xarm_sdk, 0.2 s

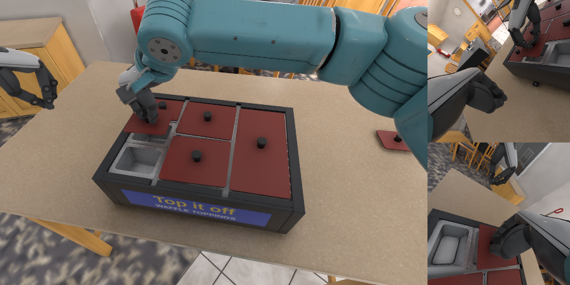R 507 144 160, 0 -1 -100, 64 77 -1, 10, tips 15 32 124, 21 59 126, 4 56 125. L 516 351 186, 0 0 -100, -82 57 0, 0, tips 10 -45 122, 22 -48 125, 4 -53 126. Base. Head 0 50. Camera 182 1 459, 64 0 -77, 0 -100 0
right.set_servo_cartesian([506.7, 144.5, 159.7, -179.6, 0.1, 140.1])
right.set_gripper_position(91)
right.move_thumb(14.9, 32.4, 123.8)
right.move_index(20.9, 59.1, 125.6)
right.move_middle(4.0, 56.2, 124.9)
left.set_servo_cartesian([516.1, 350.9, 185.8, 179.9, 0.0, -124.9])
left.set_gripper_position(0)
left.move_thumb(10.2, -44.6, 121.6)
left.move_index(21.6, -47.6, 124.7)
left.move_middle(3.7, -53.4, 126.3)
base.move(0.0, 0.0, 0.0)
head.move(0.1, 50.1)

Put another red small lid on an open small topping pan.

right.set_servo_cartesian([506.8, 145.5, 142.6, -180.0, 0.1, 140.2])
right.set_gripper_position(0)
right.move_thumb(16.7, 47.3, 119.0)
right.move_index(20.0, 47.1, 120.5)
right.move_middle(4.8, 51.8, 122.8)
left.set_servo_cartesian([516.1, 350.5, 186.0, 179.9, 0.0, -124.9])
left.move_thumb(11.0, -44.5, 121.8)
left.move_index(21.4, -46.9, 124.9)
left.move_middle(4.1, -50.9, 125.6)
head.move(0.2, 50.0)
